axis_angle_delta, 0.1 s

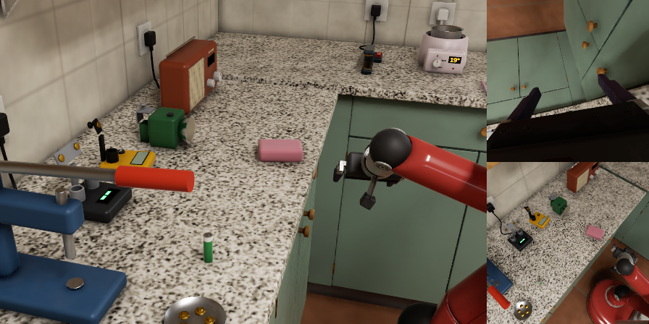R 236 -106 845, 18 -71 -68, 98 20 5, 110. Camera 239 988 1415, 22 -87 -45, -97 -25 2

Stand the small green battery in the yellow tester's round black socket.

position: 0.0 0.0 2.5; rotation: 0.85 0.53 -0.06 0.1
